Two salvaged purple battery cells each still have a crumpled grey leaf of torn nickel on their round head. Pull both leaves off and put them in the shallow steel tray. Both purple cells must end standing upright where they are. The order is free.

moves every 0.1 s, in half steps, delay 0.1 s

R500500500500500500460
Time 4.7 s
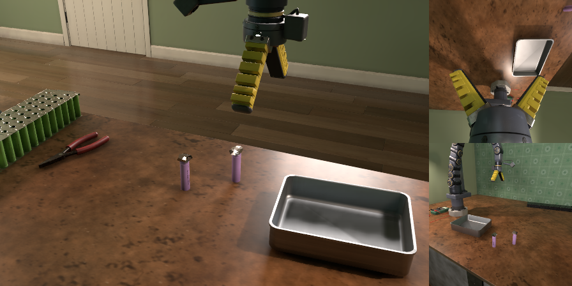C527 R514547374500600500542500591088e552470358

R496502507500500500460
R491508521500498502460
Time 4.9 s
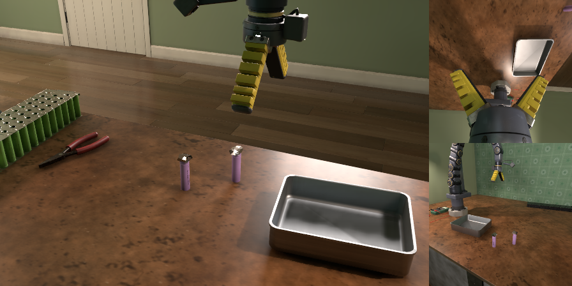C527 R514547374500600500542500591072e552470358

R482520542502496501466
R472530561502496501500
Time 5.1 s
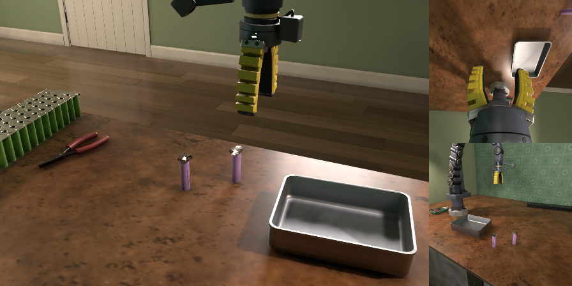C527 R512548377499600501541500591044e551471360

R464540579502496501500
R460542586503496503500
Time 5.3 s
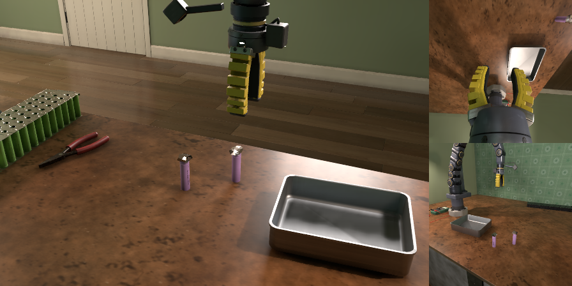C527 R509552384499600501540499592039e548474364

R461546590503496503500
R459546591503496505500
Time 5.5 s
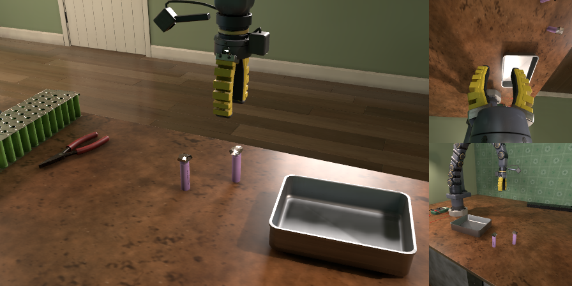C527 R505556394498600502539499592039e543479371

R459550589503496505500
R459550589503494505500
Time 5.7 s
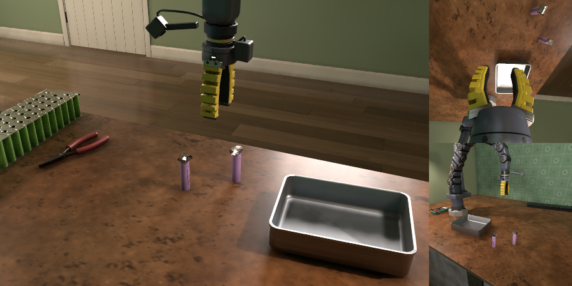C527 R500562404497600503537498593039e539485379

R458552587503494505500
R459556585503496503500
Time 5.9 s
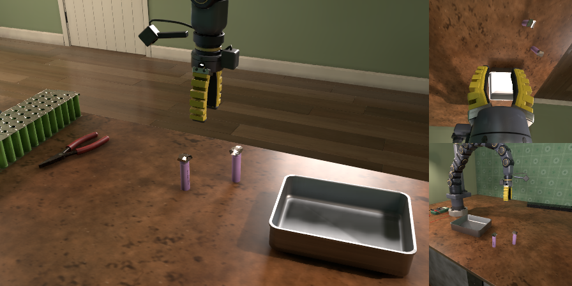C527 R496567413495600504535498594039e535492386

R460560580503496503500
R465562575503496503500
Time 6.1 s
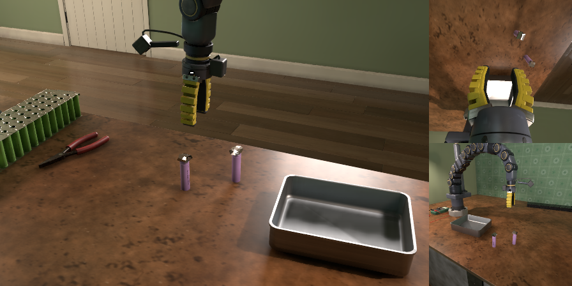C527 R491575424494600505534498594039e529506395

R469562566503496503500
R474562552503496503500
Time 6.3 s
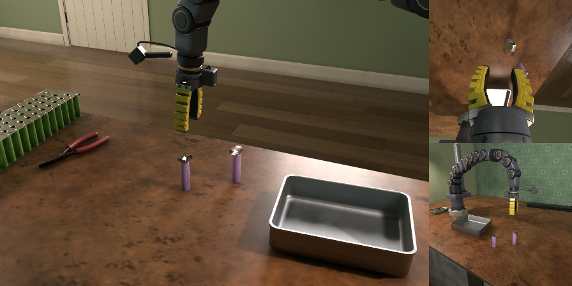C527 R488580430494600505533497594039e528511397

R480556536
R490544519
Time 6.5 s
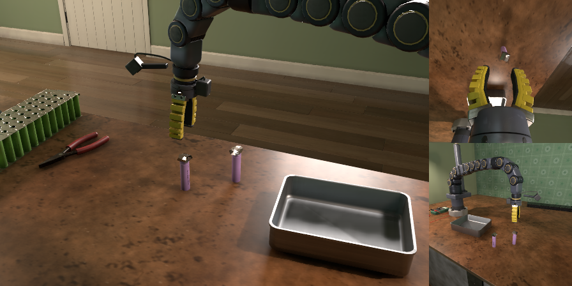C527 R486587435493600506532497595039e525522401

R496526507
R496510501
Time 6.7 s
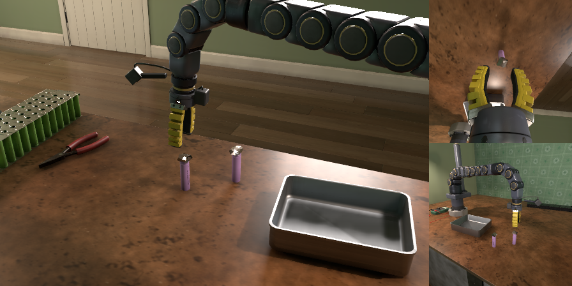C527 R485591437493600506532497595039e525531403

R498504500500500502500
hold
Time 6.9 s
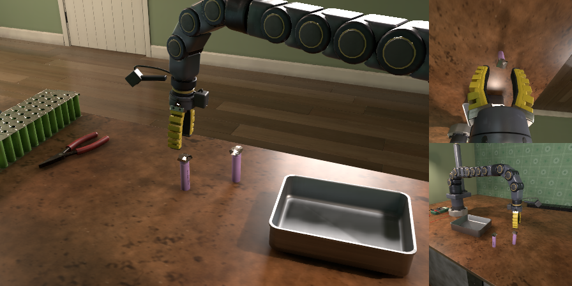C527 R485592437492600506532497595039e525531403

hold
R502510501500506500500
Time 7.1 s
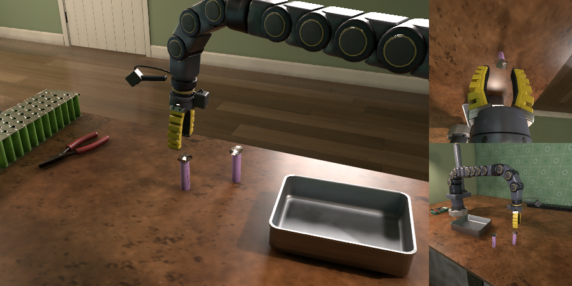C527 R485592437492599506532497595039e525531403

R503522503500512500500
R505534503498516500500
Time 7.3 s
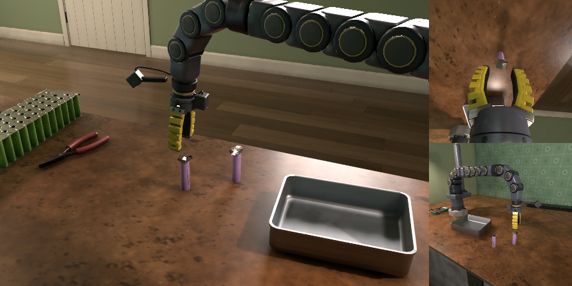C527 R485593437492599507535497594039e525531403

R505542505498516500500
R503538503498516500500
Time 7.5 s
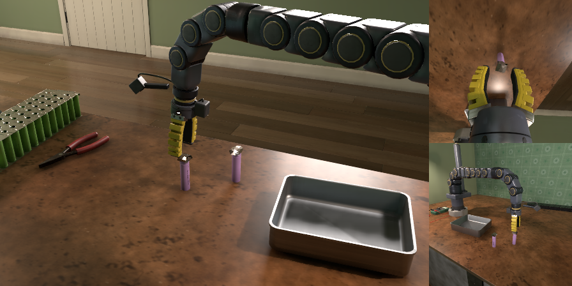C527 R486597438492600506540497591039e525534403

R500530502498514500500
R500520500
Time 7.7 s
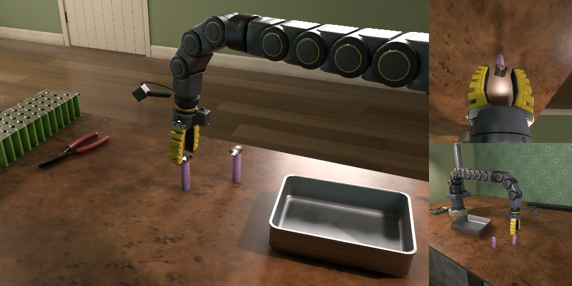C527 R486602438493600506547498589039e524539403

R500514498500502500500
R500506498
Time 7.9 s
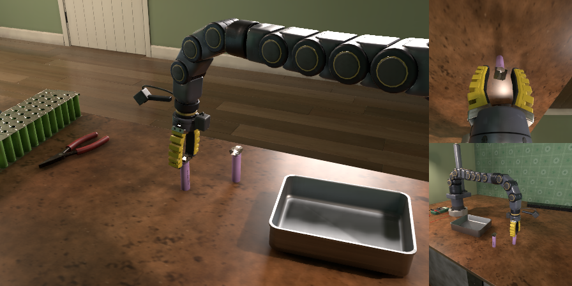C527 R486603438493600506547498588039e524540403

hold
hold
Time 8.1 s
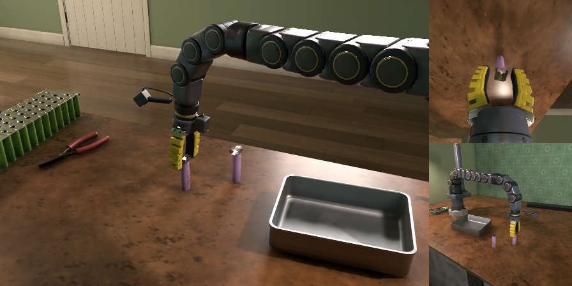C527 R486603438493600506547498588039e524540403

R500500500500500500476
hold
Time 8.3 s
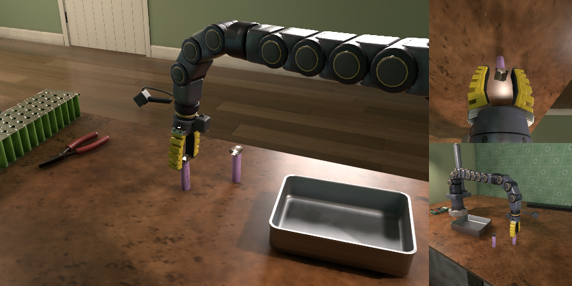C527 R486603438493600506547498588039e524540403

hold
hold
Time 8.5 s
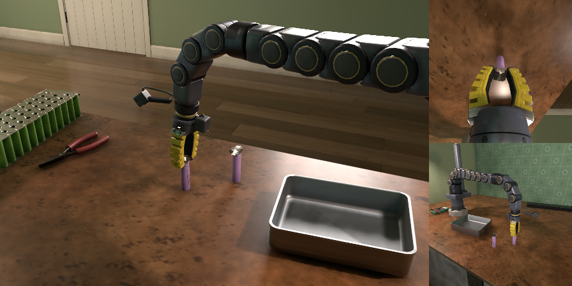C527 R486603438493600506547498588022e524540403

hold
R500496500
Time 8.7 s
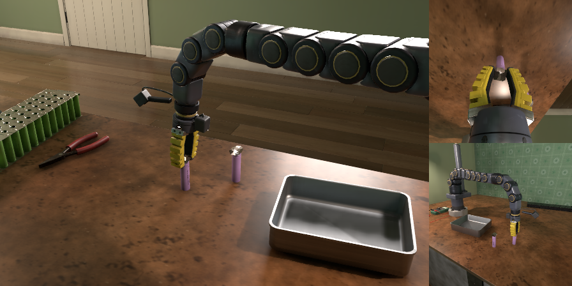C527 R486603438493600506547498588022e524540403

R500490500
R500482500
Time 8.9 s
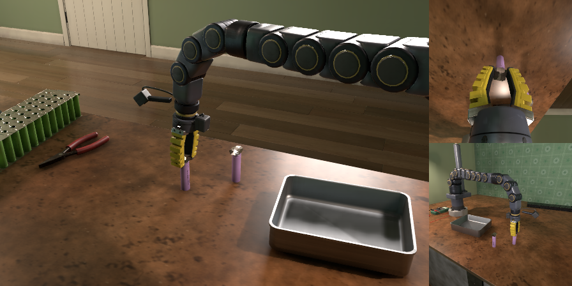C527 R486603438493600506547498588022e524540403

R500474500
R500466500
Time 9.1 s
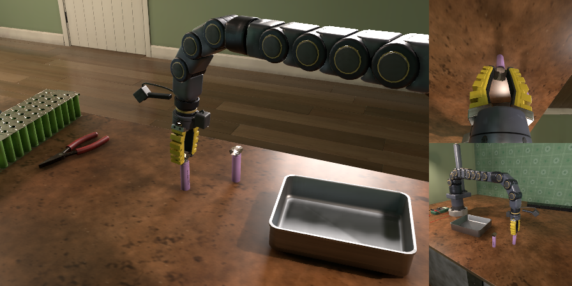C527 R486601438493600506547498588022e524538403

R500462502
R500468500
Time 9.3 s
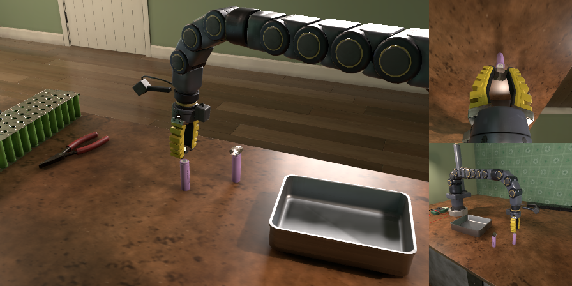C527 R486596438493600506547498588022e525534403

R500478500
R500490500
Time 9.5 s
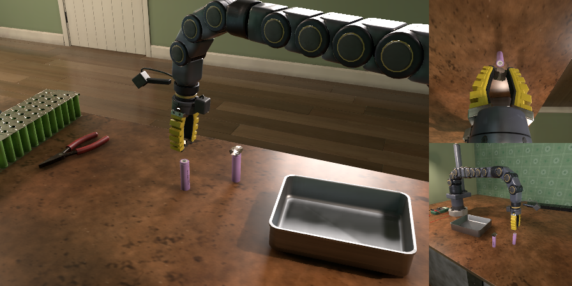C527 R486594438493600506547498588022e525533403

hold
hold
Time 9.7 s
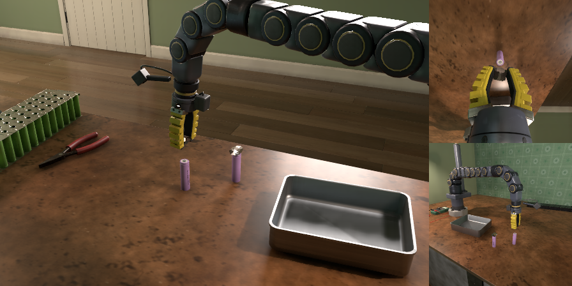C527 R486593438493600506547498588022e525532403

hold
R511500495
R524498488
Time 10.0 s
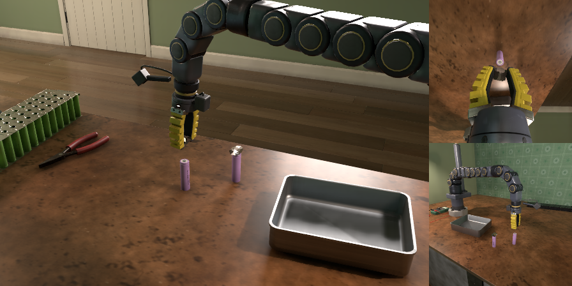C527 R487593438493600506547498588022e525530403

R540498478498500499500
R551498473497500497500
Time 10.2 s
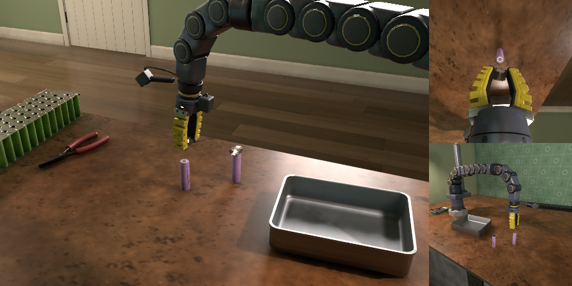C527 R490593436492600506547498588022e528523402

R560498468e533446483
R571498461499502496500e545448482
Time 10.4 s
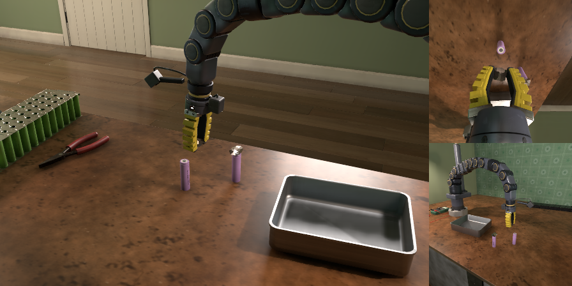C527 R494593434493600505547499588022e529520401

R579500453e555448490
R587498451497500497500
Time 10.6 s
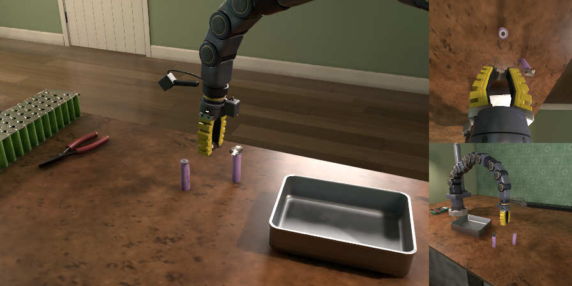C527 R501593430494600505548498588022e534514400

R589498451497500497500
R592498454497500495500
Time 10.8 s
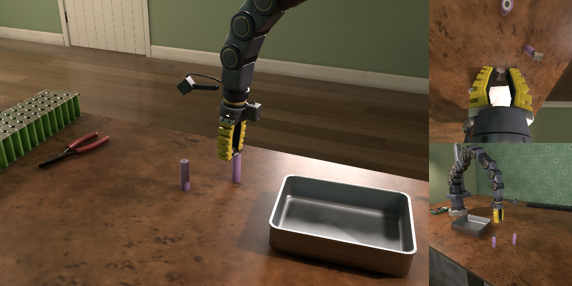C527 R510592424494600504547499588022e541508399

R592500454497500495500
R592506454
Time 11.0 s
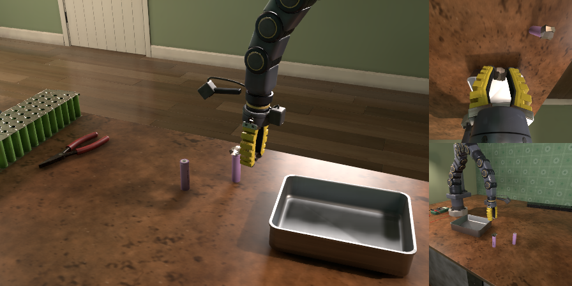C527 R520592418496600503547499588022e548504399

R590518455497502497500
R577542462497502495500
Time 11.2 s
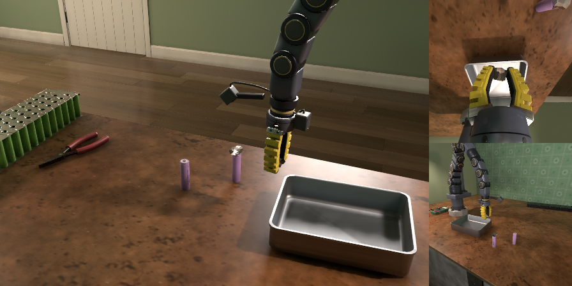C527 R532593412497600502547499588022e556500398

R561564470
R535576483499500496500
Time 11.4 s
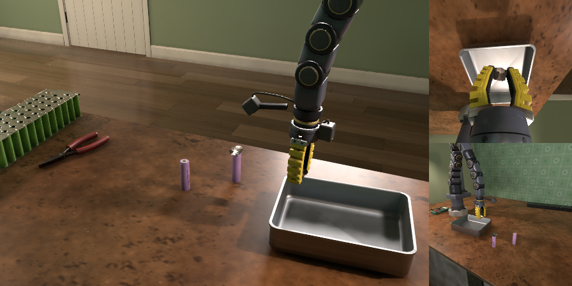C527 R540598407498600501547500588022e557504399

R515576494
R505566497500500498500
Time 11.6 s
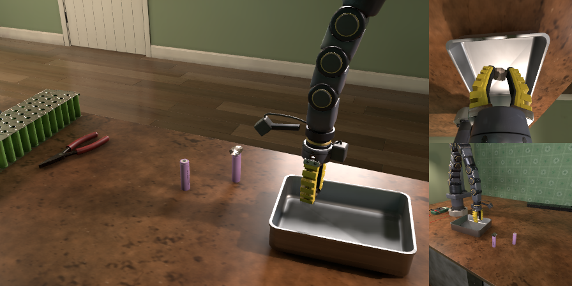C527 R542605406499600501547500588022e555507400

R500550500
R500534500
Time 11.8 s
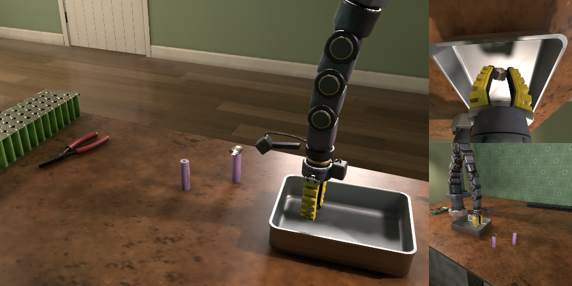C527 R543612406500600500547500588022e552514401

R500522500500500500519
hold
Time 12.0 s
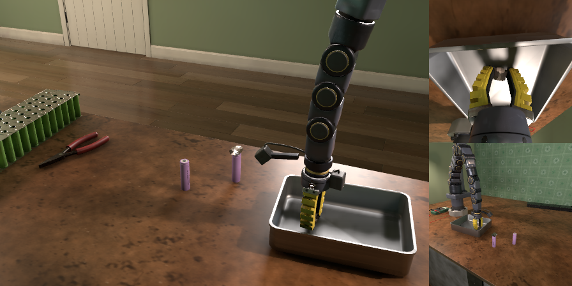C527 R543617406500600500547500588022e551518402

R498504500
hold
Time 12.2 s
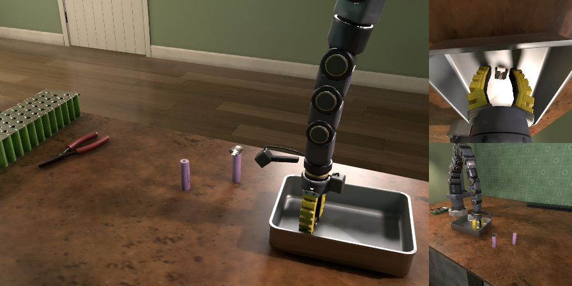C527 R543617406500600500547500588038e551518402

hold
hold
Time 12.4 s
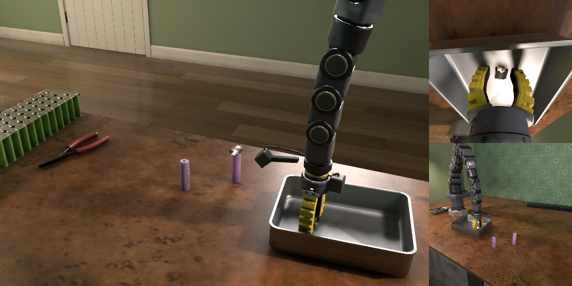C527 R543617406500600500547500588038e551518402

hold
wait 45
R498488500
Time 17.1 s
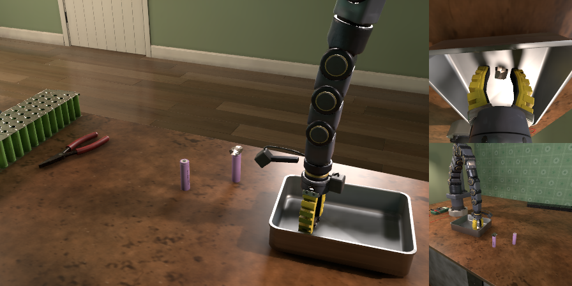C527 R543617406500600500547500588038e551518402

R498470500
R498442500500496500500
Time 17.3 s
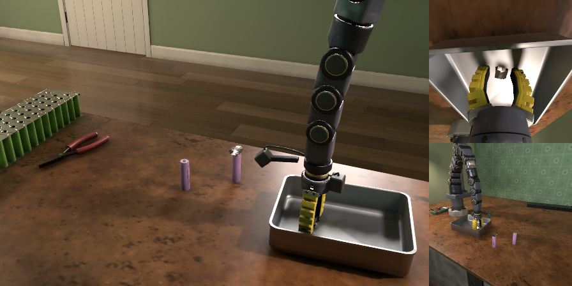C527 R543616406500600500548500588039e551517402

R499418502500494500500
R496426507498494500500
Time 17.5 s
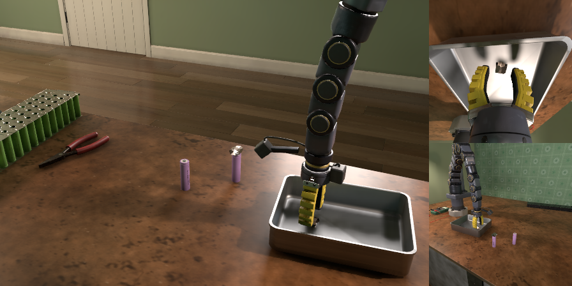C527 R543610406500600501547500589040e553512401

R496462507
hold
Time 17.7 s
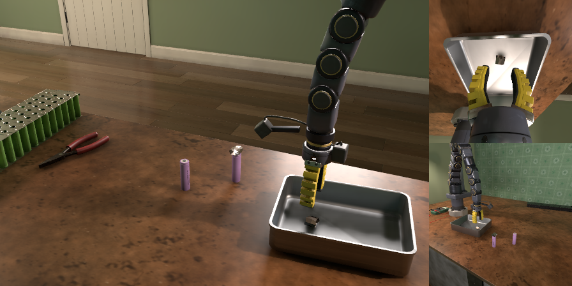C527 R542601407499600500544500590040e557504400

hold
R500488500500498500500
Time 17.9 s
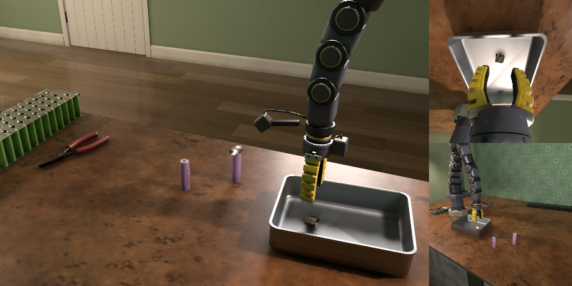C527 R542601407500600500544500590040e557504400

R497472505500496500500
R483460521500494500500
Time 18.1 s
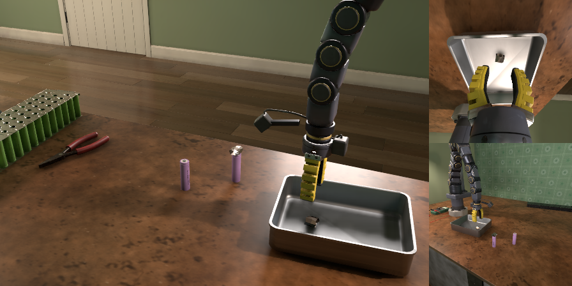C527 R542599407500600500543500590040e559502399

R468456537500492500500
R451466558500492500500
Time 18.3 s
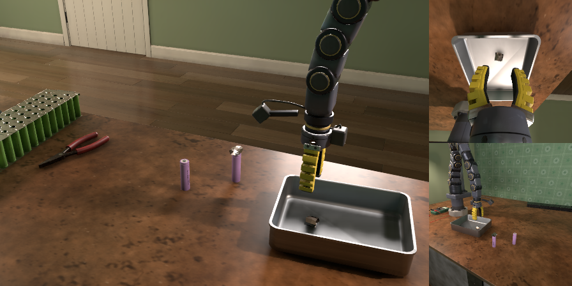C527 R541595409500600500542500591040e559500399

R441482569500492500500
R438494573500492500500
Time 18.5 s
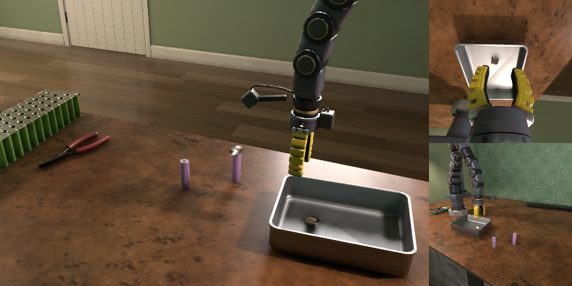C527 R536591415500600500539500592040e559500401

R439498575500492500500
R439502575500492500500e438542518
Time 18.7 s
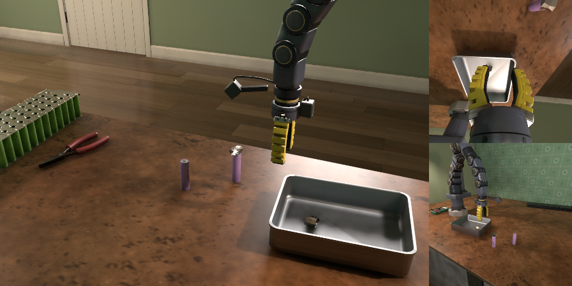C527 R529591423500600500536500593040e555503404

R438504573502492500500e435544521
R441504562500492502500
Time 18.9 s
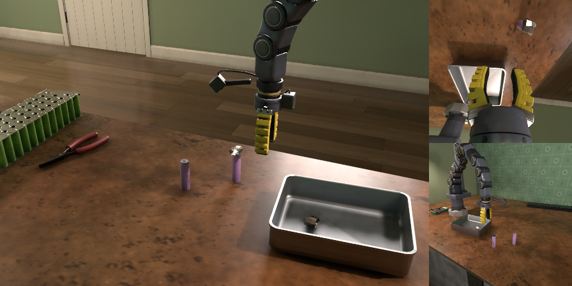C527 R523591432500600500534500594040e549508406

R449502552500494502500
R464502538
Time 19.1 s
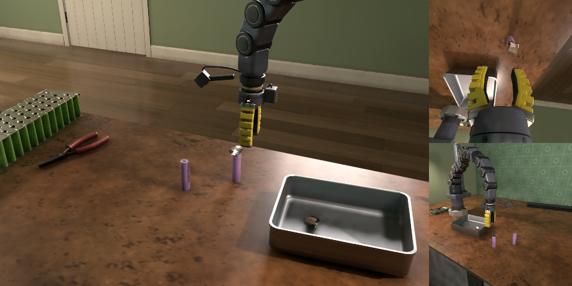C527 R517591439500600499531501595040e542513408

R479504522
R490502511
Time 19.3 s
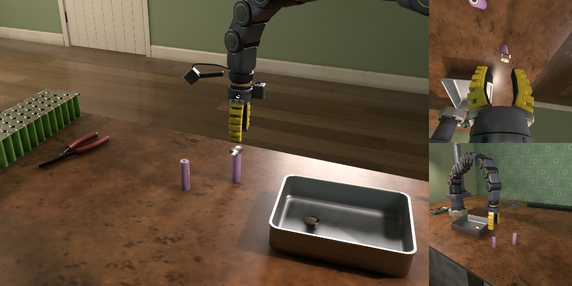C527 R512591444500600500530500595040e538519410

R497502505
R499498502
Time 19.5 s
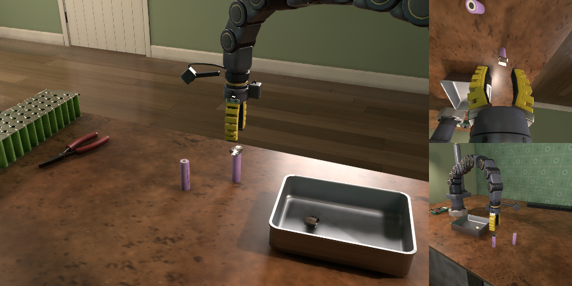C527 R512592445500600500530500595040e538520410

hold
hold
